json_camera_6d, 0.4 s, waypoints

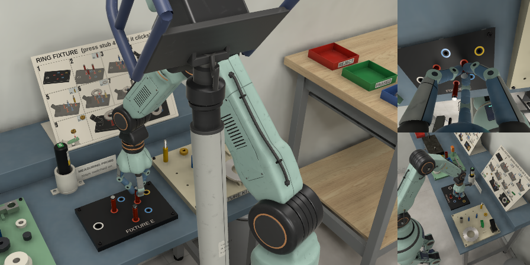R -176 163 1406, -2 82 57, 99 10 -12, 6, tips 0 -10 146, 12 0 146, -6 9 145. Base. Camera 978, 2 -82 -57
{"arm": {"position": [-0.176, 0.163, 1.406], "rotation": [0.162, -0.556, 0.815, 0.987, 0.105, -0.125], "gripper": 0.006, "thumb": [0.000, -0.010, 0.146], "index": [0.012, 0.000, 0.146], "middle": [-0.006, 0.009, 0.145]}, "base": [0.000, 0.000, 0.000]}

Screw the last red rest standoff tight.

{"arm": {"position": [-0.175, 0.163, 1.406], "rotation": [0.434, -0.508, 0.744, 0.901, 0.262, -0.347], "gripper": 0.024, "thumb": [0.001, 0.013, 0.131], "index": [-0.023, -0.004, 0.121], "middle": [0.013, -0.019, 0.121]}, "base": [0.000, 0.000, 0.000]}
